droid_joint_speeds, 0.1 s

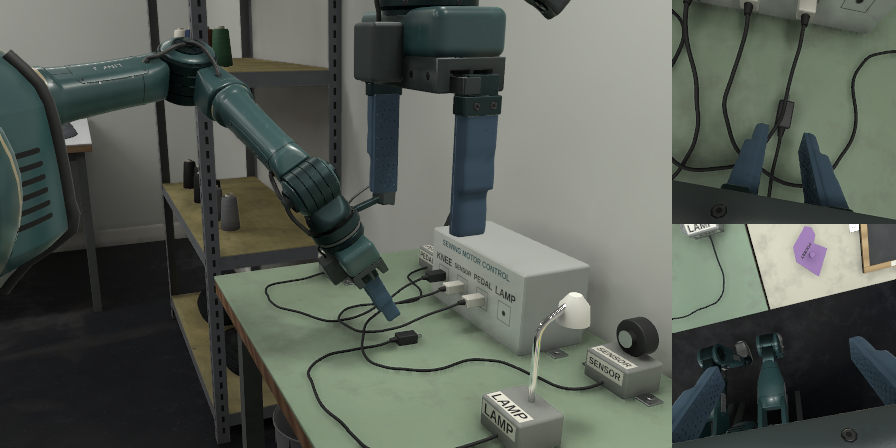R joints -20 136 34 106 -47 84 -144, 395 -271 324, 0 0 -100, 0 -100 0, 110. L joints 100 27 -121 100 -119 54 -96, 551 104 63, 51 -4 -86, -7 -100 0, 28. Torso joints 322. Base. Camera 185 -654 430, 34 90 -28, 93 -36 0

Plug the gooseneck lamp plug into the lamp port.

[-0.01, -0.01, -0.01, -0.01, 0.00, 0.00, -0.01, 0.00, -0.09, -0.29, 0.07, -0.37, 0.14, -0.02, -0.10, 0.75, 0.000, 0.000, 0.000, 0.00]
